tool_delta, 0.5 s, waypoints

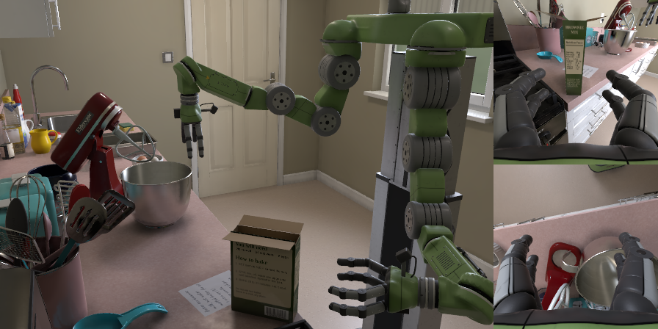R -184 406 1407, 0 100 8, 25 8 -96, 126, tips 18 -74 147, 18 74 147, -18 74 147, -18 -74 147. L 189 516 769, -94 9 33, 33 0 94, 91, tips 18 54 147, 18 -54 146, -18 -54 146, -18 54 147. Camera 619, 0 32 95, 100 0 0

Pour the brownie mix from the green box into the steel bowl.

R501499500i500500500m500500500 L501501500500500500498t500498500i500502500m500502500r500498500
